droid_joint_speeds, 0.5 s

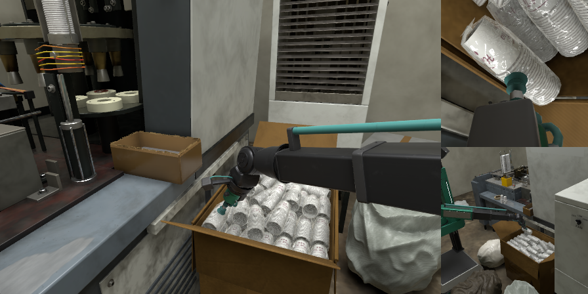R joints -59 74 145 145 18 -51 81, 436 725 514, 1 47 -88, -51 -76 -41, 0. Torso joints 395. Camera -124 483 945, 86 37 -36, 38 -92 -2

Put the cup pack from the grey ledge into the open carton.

[0.01, -0.08, 0.001, 0.001, 0.02, 0.07, -0.04, 1.00, 0.000]
